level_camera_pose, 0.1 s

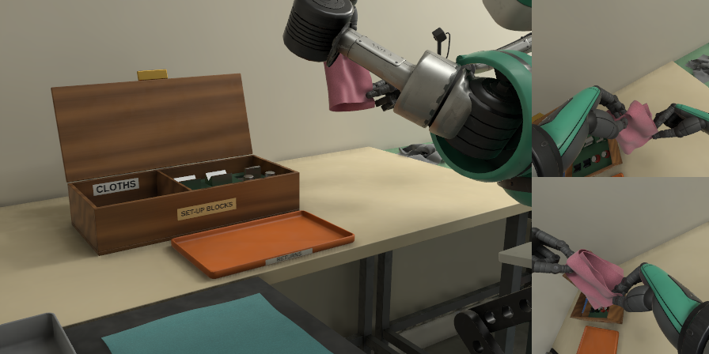R 236 194 1380, -83 20 -51, -48 18 86, 0, tips 15 39 126, 25 50 126, 8 52 126, -10 43 56, -22 42 51. L 179 90 1381, 18 98 8, 52 -3 -85, 0, tips 17 -42 123, 23 -57 124, 6 -56 124, -10 -43 56, -22 -42 51. Base. Camera 434, 0 27 96, 100 1 0
R559548595417520449452518586000t500500500i500500500m500500500r500500500l500500500 L545523595518598508552497415000t500500500i500500500m500500500r500500500l500500500 B500500500

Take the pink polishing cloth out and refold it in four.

R559548595416520449457533584000t502524490i496488495m498490495l501500500 L543524599520598504552493415000t500487494i499508497m499507496r499500500
